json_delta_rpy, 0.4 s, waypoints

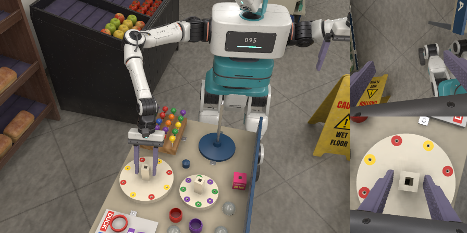R 624 -387 28, 40 -1 -91, -4 -100 0, 56. L 340 300 353, 0 0 -100, 0 -100 0, 128. Base. Camera 1371 -206 1027, -73 -7 -68, -9 100 0

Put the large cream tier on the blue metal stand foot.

{"right": {"position": {"x": 0.1, "y": 0.2, "z": 0.4}, "rotation": {"roll": -0.2, "pitch": -0.3, "yaw": -0.3}, "grip": 0.12}, "left": {"position": {"x": 0.2, "y": 0.2, "z": 0.4}}, "base": {"forward": -0.1, "left": 0.0, "turn_left": 0.0}}
